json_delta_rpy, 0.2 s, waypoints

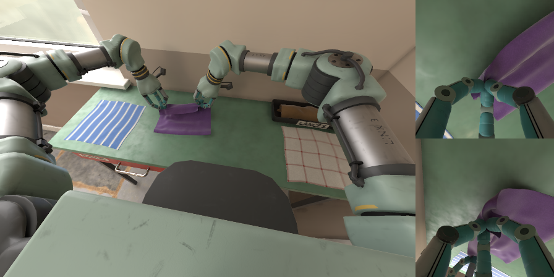R 571 128 808, 13 37 -92, -99 8 -11, 0, tips 0 -6 147, 9 5 146, -6 2 147. L 534 304 795, 0 -24 -97, 9 -97 24, 0, tips 0 8 147, 9 -4 146, -5 1 144. Base. Head 10 56. Camera 96 14 1244, 55 9 -83, 17 -99 0

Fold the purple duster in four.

{"right": {"position": {"x": 24.6, "y": 0.1, "z": -17.5}, "rotation": {"roll": 0.1, "pitch": -0.2, "yaw": -0.1}, "grip": 0.30, "thumb": {"thumb_x": 0.0, "thumb_y": 30.2, "thumb_z": -22.4}, "index": {"index_x": -34.5, "index_y": -20.3, "index_z": -32.8}, "middle": {"middle_x": 36.4, "middle_y": -19.5, "middle_z": -37.1}}, "left": {"position": {"x": 22.3, "y": 0.2, "z": -13.3}, "rotation": {"roll": 0.1, "pitch": -0.3, "yaw": 0.1}, "grip": 0.29, "thumb": {"thumb_x": 0.0, "thumb_y": -32.1, "thumb_z": -23.6}, "index": {"index_x": -34.8, "index_y": 19.3, "index_z": -32.1}, "middle": {"middle_x": 32.2, "middle_y": 14.6, "middle_z": -30.2}}, "base": {"forward": 0.2, "left": -0.1, "turn_left": 0.0}}
